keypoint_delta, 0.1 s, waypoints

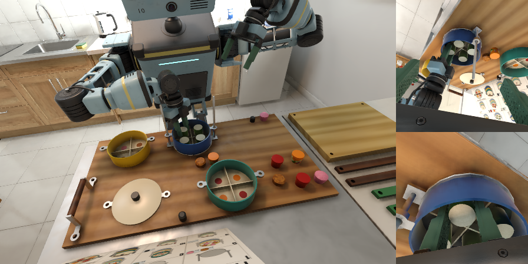R -97 491 578, 12 99 -10, 60 0 80, 32. L 115 260 678, -45 84 -29, 55 0 -84, 110. Base. Camera 1410, -5 66 75, 100 7 0

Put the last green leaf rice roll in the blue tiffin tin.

R500501500494499492506499508 L500500500 B500500500
